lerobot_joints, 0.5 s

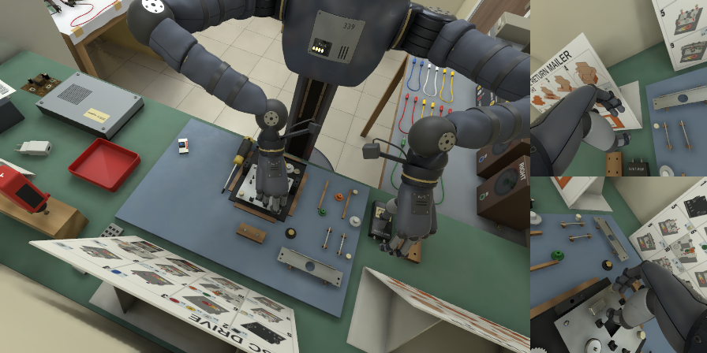R joints 97 31 -113 114 49 -55 79, 506 -35 57, -1 1 -100, 92 38 -1, 32, tips 14 22 125, 23 67 124, 6 71 126, -10 41 66, -21 39 60. L joints 102 48 -100 109 60 -78 80, 577 210 166, 0 1 -100, -97 -25 0, 34, tips 15 -22 124, 24 -71 126, 6 -72 126, -10 -40 66, -21 -39 59. Torso joints 653. Camera 869 -32 708, -54 -6 -84, -26 96 10
{"right_j1.pos": 96.7, "right_j2.pos": 30.5, "right_j3.pos": -112.9, "right_j4.pos": 113.8, "right_j5.pos": 49.3, "right_j6.pos": -55.4, "right_j7.pos": 78.6, "right_grip.pos": 34, "right_thumb_x.pos": 14.4, "right_thumb_y.pos": 22.0, "right_thumb_z.pos": 124.7, "right_index_x.pos": 23.1, "right_index_y.pos": 67.4, "right_index_z.pos": 124.5, "right_middle_x.pos": 6.5, "right_middle_y.pos": 71.3, "right_middle_z.pos": 125.8, "right_ring_x.pos": -9.7, "right_ring_y.pos": 40.6, "right_ring_z.pos": 65.8, "right_little_x.pos": -21.1, "right_little_y.pos": 39.2, "right_little_z.pos": 59.5, "left_j1.pos": 101.7, "left_j2.pos": 47.6, "left_j3.pos": -100.1, "left_j4.pos": 108.6, "left_j5.pos": 60.4, "left_j6.pos": -78.0, "left_j7.pos": 79.9, "left_grip.pos": 35, "left_thumb_x.pos": 15.4, "left_thumb_y.pos": -22.5, "left_thumb_z.pos": 124.2, "left_index_x.pos": 23.7, "left_index_y.pos": -71.3, "left_index_z.pos": 125.6, "left_middle_x.pos": 6.0, "left_middle_y.pos": -71.5, "left_middle_z.pos": 125.8, "left_ring_x.pos": -10.1, "left_ring_y.pos": -40.4, "left_ring_z.pos": 66.0, "left_little_x.pos": -21.1, "left_little_y.pos": -39.5, "left_little_z.pos": 59.2, "t1.pos": 652.6}

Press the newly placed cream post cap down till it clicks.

{"right_j1.pos": 97.9, "right_j2.pos": 30.4, "right_j3.pos": -112.5, "right_j4.pos": 114.1, "right_j5.pos": 53.2, "right_j6.pos": -56.7, "right_j7.pos": 76.7, "right_grip.pos": 39, "right_thumb_x.pos": 14.5, "right_thumb_y.pos": 22.2, "right_thumb_z.pos": 124.7, "right_index_x.pos": 24.6, "right_index_y.pos": 76.8, "right_index_z.pos": 127.2, "right_middle_x.pos": 6.4, "right_middle_y.pos": 71.1, "right_middle_z.pos": 125.7, "right_ring_x.pos": -9.8, "right_ring_y.pos": 40.4, "right_ring_z.pos": 64.9, "right_little_x.pos": -21.6, "right_little_y.pos": 39.2, "right_little_z.pos": 59.7, "left_j1.pos": 101.8, "left_j2.pos": 47.6, "left_j3.pos": -100.1, "left_j4.pos": 108.6, "left_j5.pos": 60.6, "left_j6.pos": -78.1, "left_j7.pos": 79.8, "left_grip.pos": 35, "left_thumb_x.pos": 15.5, "left_thumb_y.pos": -22.5, "left_thumb_z.pos": 124.3, "left_index_x.pos": 23.6, "left_index_y.pos": -71.4, "left_index_z.pos": 125.6, "left_middle_x.pos": 6.0, "left_middle_y.pos": -71.6, "left_middle_z.pos": 125.8, "left_ring_x.pos": -10.1, "left_ring_y.pos": -40.4, "left_ring_z.pos": 66.1, "left_little_x.pos": -21.5, "left_little_y.pos": -39.5, "left_little_z.pos": 58.6, "t1.pos": 651.8}
